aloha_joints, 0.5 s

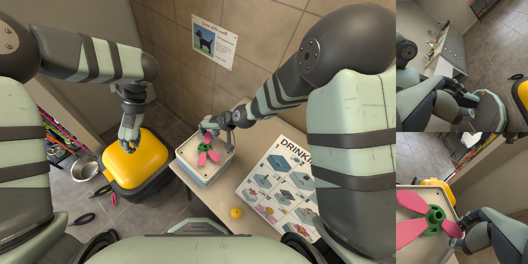R joints 131 -8 3 113 -31 10 -52, 469 -42 146, 7 -1 -100, 47 88 3, 24, tips 12 21 104, 20 59 105, 5 57 105, -8 36 48. L joints 131 9 33 98 68 -66 134, 388 200 230, 1 0 -100, 96 -28 1, 34, tips 12 -16 105, 20 -63 105, 6 -63 105, -9 -34 55. Torso joints 781. Base. Head 0 57. Camera 125 1 700, 54 0 -84, 0 -100 0
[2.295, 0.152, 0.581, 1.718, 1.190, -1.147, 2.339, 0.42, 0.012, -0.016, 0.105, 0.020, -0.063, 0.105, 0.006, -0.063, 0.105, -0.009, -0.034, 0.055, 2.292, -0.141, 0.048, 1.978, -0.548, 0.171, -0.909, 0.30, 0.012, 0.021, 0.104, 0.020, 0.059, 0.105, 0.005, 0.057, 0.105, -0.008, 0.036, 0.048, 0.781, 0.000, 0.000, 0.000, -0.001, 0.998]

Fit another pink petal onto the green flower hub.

[2.295, 0.153, 0.581, 1.719, 1.190, -1.146, 2.339, 0.42, 0.012, -0.016, 0.105, 0.020, -0.063, 0.105, 0.006, -0.062, 0.105, -0.009, -0.034, 0.055, 2.265, -0.126, 0.044, 1.940, -0.557, 0.113, -0.887, 0.12, 0.013, 0.029, 0.103, 0.020, 0.054, 0.104, 0.005, 0.054, 0.104, -0.008, 0.035, 0.048, 0.781, 0.000, 0.000, 0.000, -0.003, 0.997]
